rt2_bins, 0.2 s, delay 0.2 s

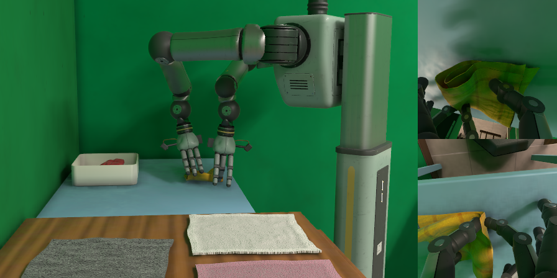R 351 103 20, 10 9 -99, -63 78 1, 0, tips 0 -16 145, 23 77 145, 0 2 146, -23 78 145. L 454 112 20, -27 2 -96, 61 -77 -19, 83, tips 0 11 143, 23 -104 128, 0 -89 137, -23 -99 132. Base. Camera -614 1600 425, 55 -82 -15, -83 -56 0

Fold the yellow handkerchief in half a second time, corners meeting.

0 127 128 129 128 128 128 255 128 128 128 128 128 128 128 128 128 128 128 128 128 128 128 128 128 128 73 128 128 128 128 128 128 128 127 128 128 128 128 128 128 128
